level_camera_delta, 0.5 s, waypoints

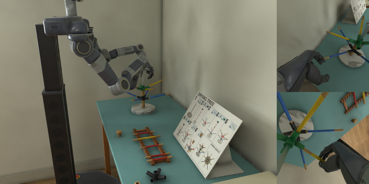R -89 507 1650, -53 46 72, -8 81 -58, 5, tips 14 37 124, 24 56 125, 6 57 126, -11 42 56, -22 42 51. L 42 514 1914, -27 93 -24, -93 -19 33, 43, tips 15 -18 125, 24 -76 125, 6 -76 125, -10 -40 66, -21 -39 60. Base. Camera 718, -1 32 95, 100 3 0

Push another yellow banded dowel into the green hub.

R499500500499501500495t503510497i499496499m500495498r500500500l501499501 L499500500500500500499t500500500i500500500m500500500r500500500l500500499 B501500500
